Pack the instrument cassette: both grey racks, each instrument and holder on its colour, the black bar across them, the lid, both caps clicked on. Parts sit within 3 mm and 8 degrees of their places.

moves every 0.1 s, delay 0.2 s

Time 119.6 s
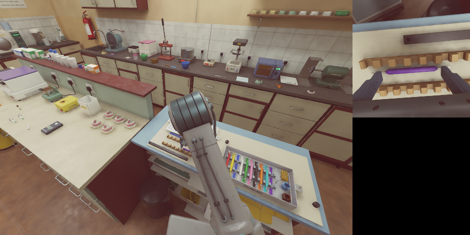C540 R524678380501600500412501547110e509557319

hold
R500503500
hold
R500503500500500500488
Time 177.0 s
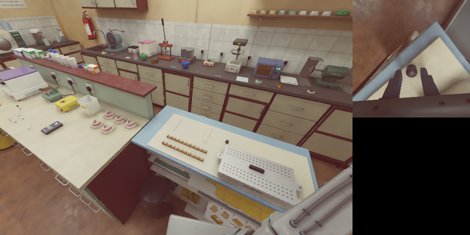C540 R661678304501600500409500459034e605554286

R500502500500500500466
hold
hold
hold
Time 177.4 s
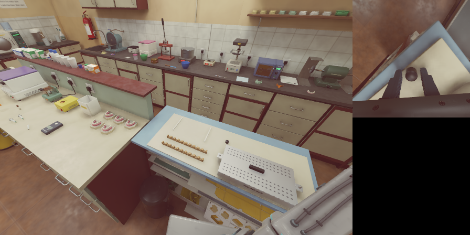C540 R661680304500600500409500459021e606555286

R500499500
R500494500
R500486500
R499476500
R498469501
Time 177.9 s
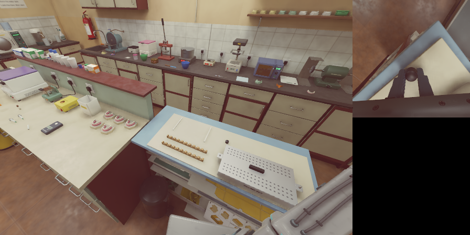C540 R661678304500600500409500459021e605554286

R493465508500498500500
R486467516499496501500
R475477528499493501500
R468488536500492500500
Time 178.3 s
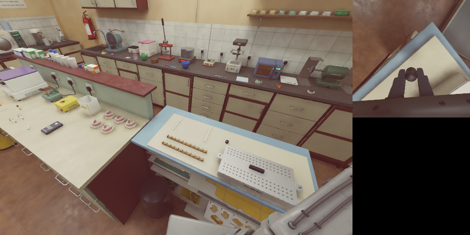C540 R659666306501600500409501458021e597547284

R470497533500493500500
R478500524500495500500
R489501512500497500500
hold
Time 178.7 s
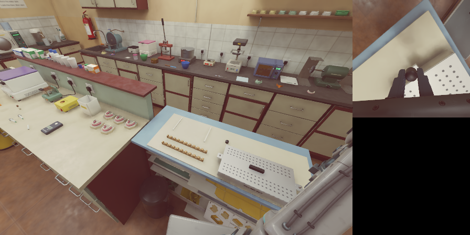C540 R648661319500600499414500449021e591544288

hold
hold
hold
R501501500
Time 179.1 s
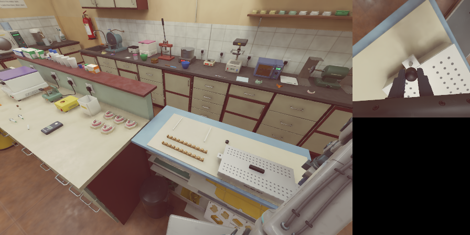C540 R646661321501600500415500448021e590544289

R501503499
R501505498
R501506497
R502505497
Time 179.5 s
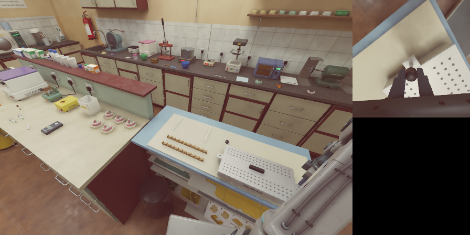C540 R647663321500600500415500448021e591544289

R502505498
R501505498
R500505499
R500505500
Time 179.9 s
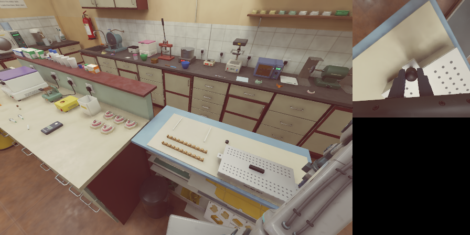C540 R647665320500600500415500448021e592545289

R500506500
R500506500
R500506500
R500505500
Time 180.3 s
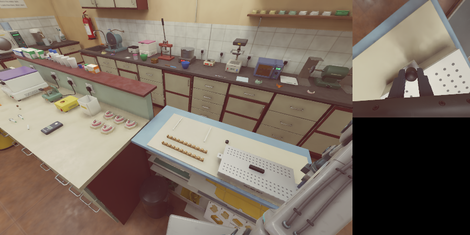C540 R647667319500600499415500447021e593546289

R500504500
hold
hold
hold
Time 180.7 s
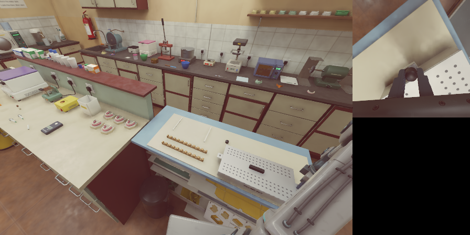C540 R647669320501600500415500448021e594547290

hold
R500500500500500500510
hold
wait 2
R500497500
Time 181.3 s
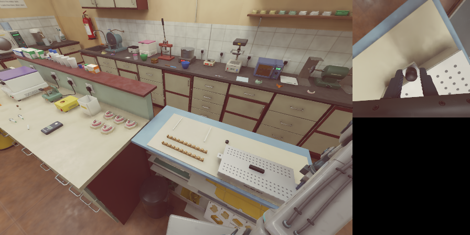C540 R647669320501600500415500448031e594547290

R500492500
R500489500
R500490500
R500494500
hold
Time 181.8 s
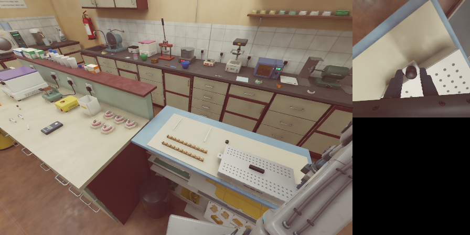C540 R647666320501600500415500448031e592545289

R500500500500500500469
R500500500
hold
hold
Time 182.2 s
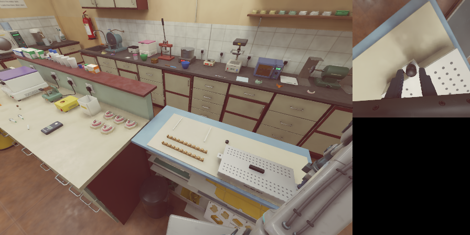C540 R647665320501600500415500448000e592545289

R500501500
R500504500
R500507500
R500509500
R500513500
